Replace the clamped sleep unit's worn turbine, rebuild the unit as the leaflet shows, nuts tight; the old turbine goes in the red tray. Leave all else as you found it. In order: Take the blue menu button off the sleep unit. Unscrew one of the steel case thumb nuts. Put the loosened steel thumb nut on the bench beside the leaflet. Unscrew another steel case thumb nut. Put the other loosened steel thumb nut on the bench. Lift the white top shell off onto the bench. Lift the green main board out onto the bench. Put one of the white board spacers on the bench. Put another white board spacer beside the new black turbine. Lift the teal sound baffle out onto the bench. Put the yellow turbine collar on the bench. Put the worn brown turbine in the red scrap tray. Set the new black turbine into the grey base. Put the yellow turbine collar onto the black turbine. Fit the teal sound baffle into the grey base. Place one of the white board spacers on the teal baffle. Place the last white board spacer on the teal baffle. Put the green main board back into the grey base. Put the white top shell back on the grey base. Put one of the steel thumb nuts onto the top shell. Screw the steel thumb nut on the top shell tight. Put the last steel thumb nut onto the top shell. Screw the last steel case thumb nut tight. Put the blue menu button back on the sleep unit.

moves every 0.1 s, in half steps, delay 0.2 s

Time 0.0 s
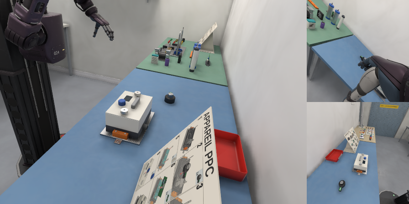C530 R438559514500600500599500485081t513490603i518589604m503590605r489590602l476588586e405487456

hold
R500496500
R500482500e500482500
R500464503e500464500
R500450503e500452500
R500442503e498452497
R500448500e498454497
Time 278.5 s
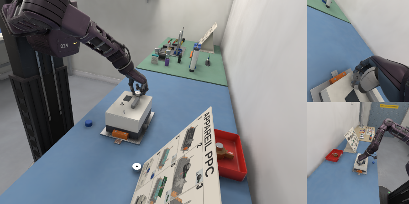C530 R493594432500600500599500517016t512525604i521553605m504554604r492534552l483533547e435515382

R501498502498570501500t503514496i498495498m500494498r500500498
R501500502497556500500t504510497i498496498m500496498r500500498l500501498
R500500503499524498500t506508498i499497499m500497499r500500498
R500498503t508509498r500501498
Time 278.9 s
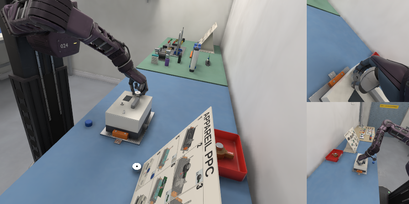C530 R493594432499600500599501485018t509524604i520554605m505555605r492534550l482533545e439517385

Rt509514496i499495499m500494498l500501499
Rt509522492i498490497m499490496
R501500504500524500500t509525490i498488496m499489495r499501499
R501500504500564500500i498488496e535494544
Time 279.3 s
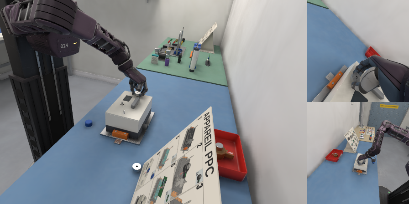C530 R493594432500600500598500480018t510524604i520555605m506555605r492535548l482534544e439518385

R501498504498574501500e542478564
R501498504498548501500t512524492r500501500
Rt515522493i497489497m500490497
Rt512520493i497491497m500490497
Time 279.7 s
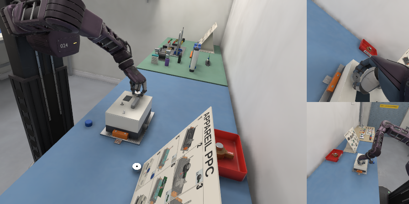C530 R493594432500600500585500448016t507525603i521553605m505555604r491535547l482535543e445516393

Rt510518494i498492497m500492497l500501499
Rt506512496i498494498m500494498
Rt501504499i500498499m500498499l501500500
Rt499499500i500501500m500501500l500499501
Rt499497500i500503500m500503500
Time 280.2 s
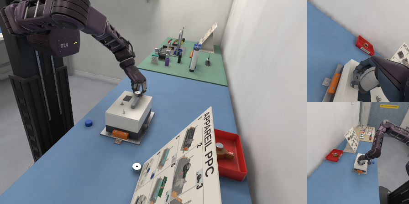C530 R493594432500600500583500445019t512524604i521554605m504556605r491536547l482535543e445515394

Rt500496500i500505500m500505500
Rt501483500i500517500m500517500r500498503l500500501
Ri499516500m501513500r500500503l501499505
Rt501489500i499511500r500498505l501499504
Rr500499503l500499502
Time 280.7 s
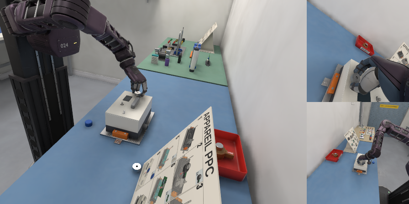C530 R493594432500600500583500444039t512514605i521564605m504566605r491535549l481534544e445515394

Rr500500502l500500501
Rr500500502l500500501
hold
R500496503r500500502l500500501
R500486503l500500501
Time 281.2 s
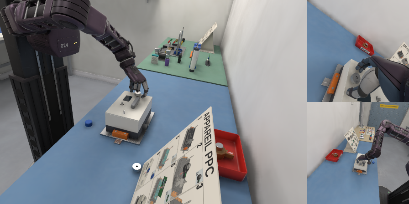C530 R493594432500600500583500444052t513507605i520571605m505571605r492534554l482533548e445515394

R499474498r500500501
R499470483500506500500l501500501
R502470460500514500500r500499501e481464492
R505478432500528500500e477462490
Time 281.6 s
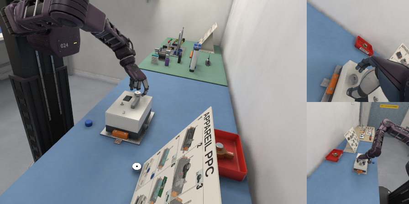C530 R493591431499600500582500443052t513507605i520571605m505571605r492534555l482533549e443513393

R508486410499540498500e475476481
R508494397500548500500e476498473
R508500390500552500500e479508470
R508504390500552500500
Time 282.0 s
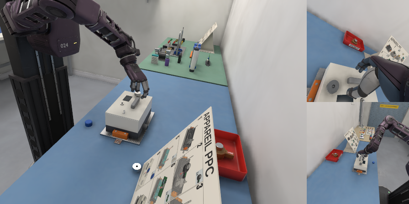C530 R494587414500600500566500425052t513507605i520571605m505571605r492534556l482533550e439508389

R506508391497552500500
R507510393497552500500
R509512394498550501500e497524487
R509516391500550500500e503528490
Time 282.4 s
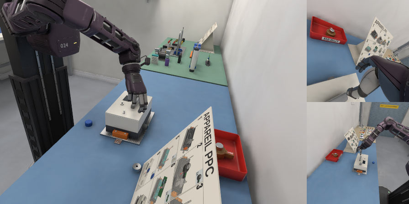C530 R496589391500600500535500406052t513507605i520571605m505571605r492534556l482533550e436512384

R509518391499550498500
R507522393497550500500
R507526398498548501500
R507530411498542501500
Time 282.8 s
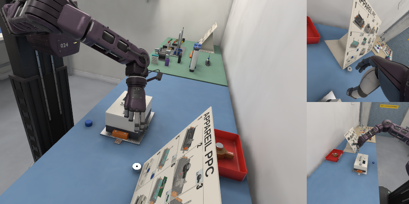C530 R497593369500600501501501400052t513507605i520571605m505571605r492534556l482533550e437519382

R506536427499532498500
R504548456499518498500
R502558483
R499558498
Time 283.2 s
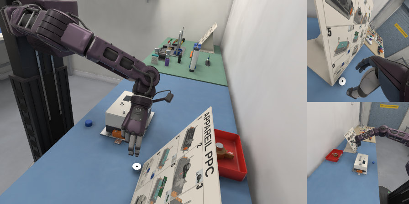C530 R499600354500600501478501403052t513507605i520571605m505571605r492534556l482533550e441531384

R500548503
R500530503
R500514503
hold
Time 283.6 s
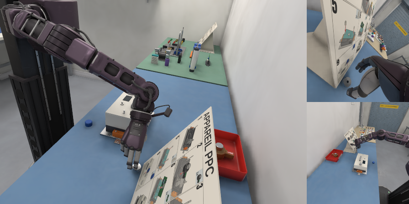C530 R499610353499600501477501403052t513507605i520571605m505571605r492534556l482533550e442538386

hold
hold
R502510506499500498500t500505500i500494500m500495500
R505520509
R505526509t500505500m500495500
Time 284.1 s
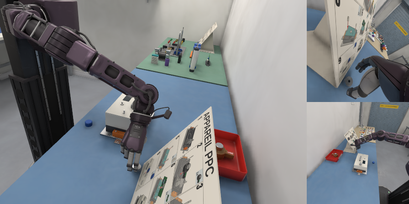C530 R499612353500600500478500403050t513508605i520570605m505570605r492534556l482533550e442539386

R502524503t500504500i500495500m500495500
R500524503t500504500i500495500m500495500
R498522501t500504500m500495500
R500516503t500504500i500496500m500495500
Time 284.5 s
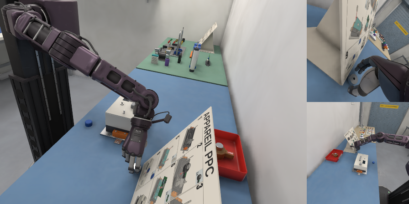C530 R500617354500600500477500403037t513513605i520563605m505564605r492534556l482533550e444544388

R500506503t500504500i500496500m500495500
Rt500505500i500496500m500495500
Rt500505500i500496500m500495500
Rt500505500i500496500m500495500
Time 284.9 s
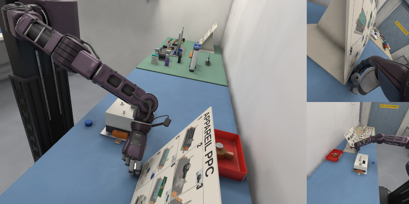C530 R500619354500600500478500403027t513518605i520558605m505558605r492534556l482533550e444546389

Rt500505500i500496500m500495500
Rt499500500i500496500m500499500
Ri500496500
Ri500495500m500501499
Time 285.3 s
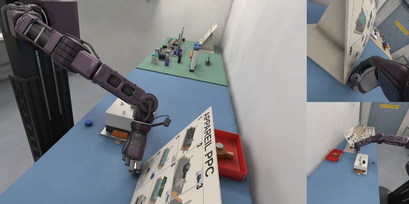C530 R500619354500600500478500403021t513521605i520554605m505554606r492534556l482533550e444546389

R498494501t501507499i500499500m500497499
R498478501t502513497i499498499m500494498r500500498l500500499
R498460504m500495499l500500498
R498444507i499496498m500494498r500500497
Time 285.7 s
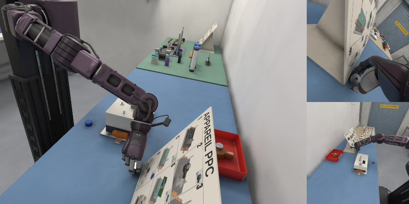C530 R500618354500600500477500403019t513522605i520553606m505554605r492534555l482533549e444545389

R494440512498494501500t500512497i499494498m499493498l501500498e490446480
R491446525498474501500t500512497m499492497r500500498l501500498e478434472
R484456535500454500500r500500498
R482464542502442499500t501514496i499494498r500500498l500500498
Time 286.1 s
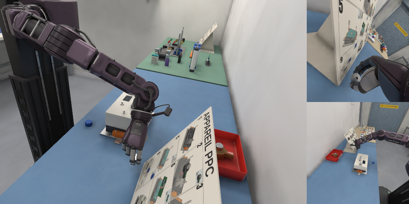C530 R499607356500600499484499401018t513523604i520553605m505554605r492533553l483533547e441534384

R481470543500438500500t501516496i499493498m500492497r500500498l500500498
R482472545500438500500t501517495i499492498m500491496r500500498e447474458
R483474546501438502500t501518495m500490496r500500498l500501498e444490458
R485476545501438502500t501518494i499492497r500501498e444496460
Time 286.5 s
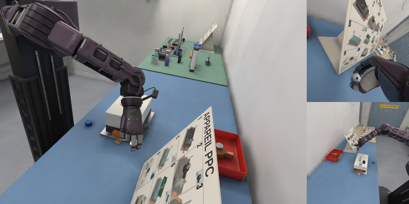C530 R495601364501600499525499403017t513523605i520552605m505554605r492533550l482533545e431524376

R483476544500440500500e443502463
R483476544502440499500t500516495i499493497m500491496l500501499e442506464
R482478545502440499500t500514496i499494498m500492497r500501499e447500471
R483478544500438500500t500516495m500491496e456492479
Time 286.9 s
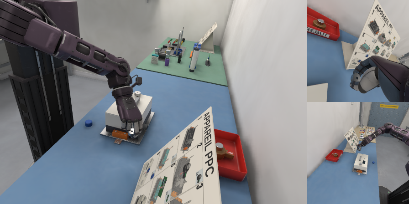C530 R492596372500600500563500422017t513523604i520552605m505554605r492534548l482534543e419524368

R483478544500438500500t500514496m499492497e459486484
R483480544500438500500t500512497i499495499r499501499e460490485
R482482545500438500500e459502484
R482484545501438502500t501514496e463506486
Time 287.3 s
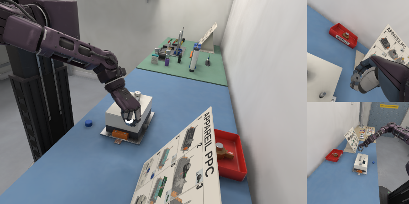C530 R489592381501600500590499455017t513523604i520552605m505554605r492535547l482535543e411522364

R482484542501440502500t501516495i498494498m500491496r500501500e473498491
R485484542500440500500t501518494i498493497m500490495e478488494
R483486544500440500500t501515496i499494498m500491496e483496495
R484496541500448500500t500512497i499495499m500493497e489506496
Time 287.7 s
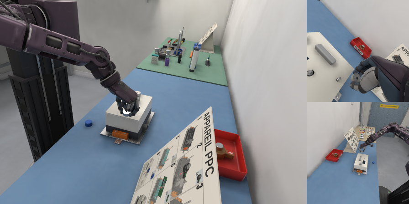C530 R486589389500600500600500496017t513523604i520552605m505553605r491536547l482535543e405522363

R487502535502458499500t500514496i499495498m500492497e492508496
R492504522500474500500t500513496i499495498m500493497e499510498
R496502511500490500500e499506498
Rt500513497e500500500
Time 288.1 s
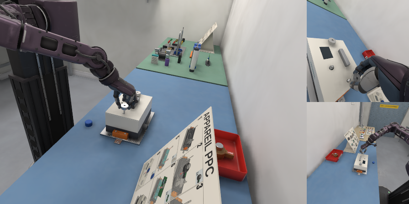C530 R483589395501600500597499525018t513523605i520552605m505553605r491536547l482535543e404523362

hold
hold
hold
R500504503
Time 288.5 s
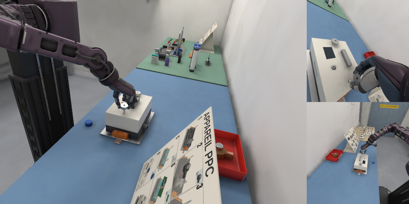C530 R483589396500600501597499526018t513522605i520552605m505553605r491536547l482535543e404523362

R499510506498500501500
R499512506
R499512506
R500512503
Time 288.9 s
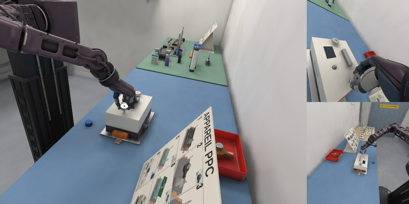C530 R483591396500600500597500526018t513522605i520552605m505553605r491536547l482535543e405523362

R500510503
R498506501
hold
hold
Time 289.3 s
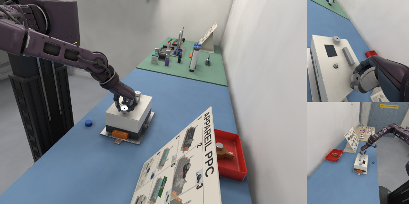C530 R483593396500600500597500526018t512523605i520552605m505554605r491536547l482535543e405525362

hold
R500502503500502500500
R498504504500510500500
R498504504498540501500
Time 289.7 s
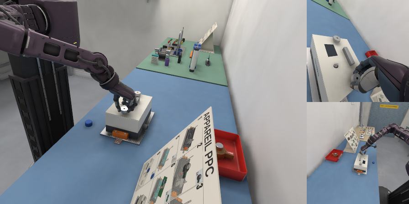C530 R483593396500600500597500526018t512523605i520552605m505554605r491536547l482535543e405525362

R500502503498574501500
R501502502500596500500i499495499m500491497
R500500500502602499500t503515495m500490496
R500500500500602500500t503517495i499493498m500489496e560508524
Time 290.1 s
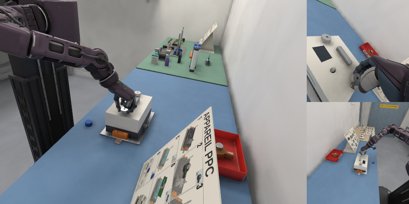C530 R483594396499600500599501484018t511523605i520552605m505554605r491536547l482535543e408528363

R500502500499596498500e570480534
R500500503497562500500
hold
R498500501
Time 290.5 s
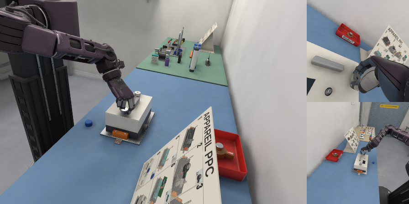C530 R484594396500600500572500431017t512523605i520552605m505554605r491536547l482535543e419526368

hold
Rt502515495
Rt501508498i499497499m500495498
R497498502t499500500i500500501m500500501e502490503
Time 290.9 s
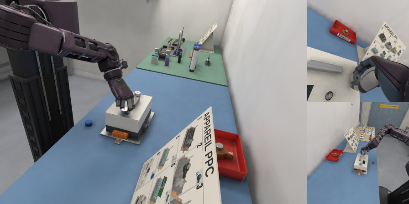C530 R484594396500600500571500430017t513523605i520552605m505554605r491536547l482535543e420526368

R496496501500498500500t500498500i500502500m500502500e498484501
R497496502500492500500t500496500i500504500m500504500
R493498495500472500500i500504499m500504499
R488498481500444500500t500497500
R492498473500442500500i500502500r500500501l500500501
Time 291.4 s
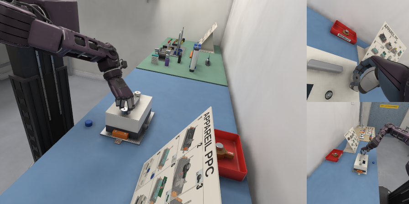C530 R483593395500600500574500433024t513520605i520555605m505557605r491536547l482535543e418524367

R509496475502464499500i500501500
R521498494i500501500r500500502l500500502e501494502
R522498521t500501500i500501500r500498505l501498504
R518500539l500499503
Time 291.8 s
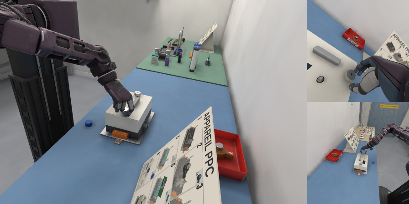C530 R483593390500600501591500458028t512518605i520558605m505559605r492536548l482535544e411524364

R520498545r500500503
R513498543t507504500r500500502l500500501
R490498539t507507499i500501500l500500501
R466500519
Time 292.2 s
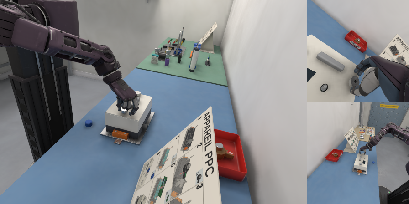C530 R487593397500600501591501458033t509513605i520559605m505559605r492535552l481534547e417524367

R456500489t500501500r500500501l500500501e465498484
R464500464r500500501
R476500453
R494502457i499499500m499492499l501500501
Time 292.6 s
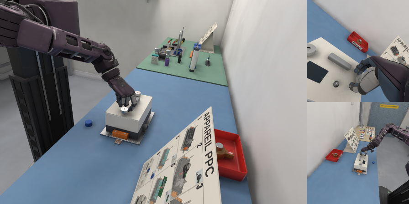C530 R482593399500600501591500458030t514520604i520559605m507566606r492534554l481534548e412524365

R520500467t499500500i498494500r500499501
R535498493m500499500
R532498521i500499500m500501500l500499501
R522500541
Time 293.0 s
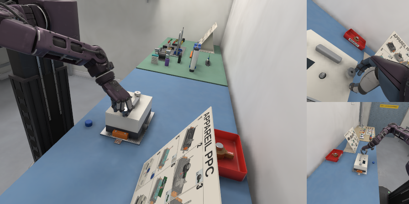C530 R482593390500600501591500458027t513519605i520560605m505558605r492534555l482534549e410524364

R522500544e542496521
R512498544499500498500t507504500
R490498539t508507500
R468500517
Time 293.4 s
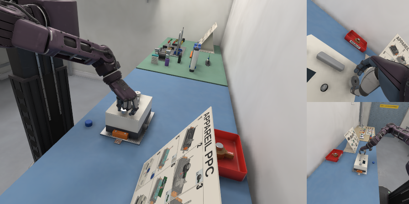C530 R487593397500600501591501458034t508513605i520559605m505560605r492533555l482533550e417524367

R457498488t500501500
R464498464
R474500454
R494502457m499492499
